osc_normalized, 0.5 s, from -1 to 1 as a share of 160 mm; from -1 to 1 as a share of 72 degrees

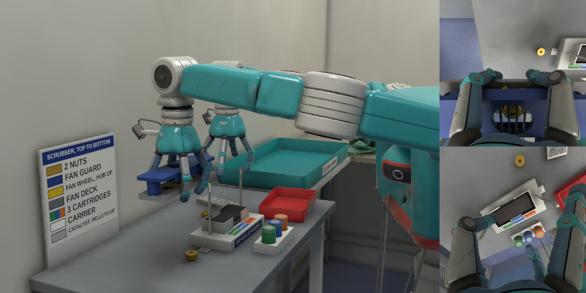R 513 9 968, 0 0 -100, -99 14 0, 69, tips 0 -41 123, 96 0 108, 0 41 123, -92 0 113. L 590 260 984, 0 0 -100, 38 -92 0, 61, tips 0 37 122, 31 0 122, 0 -37 122, -36 0 121. Base. Camera 446 1161 1251, 7 -98 -20, -100 -7 -1

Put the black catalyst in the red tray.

[0.015, -0.007, -0.647, 0.005, 0.001, 0.000, -0.10, 0.000, 0.000, 0.000, 0.000, 0.000, 0.000, 0.000, 0.000, 0.000, 0.000, 0.000, 0.000, 0.000, 0.000, 0.000, 0.000, 0.000, 0.000, 0.28, 0.000, 0.000, 0.000, 0.000, 0.000, 0.000, 0.000, 0.000, 0.000, 0.000, 0.000, 0.000, 0.000, 0.000, 0.000]
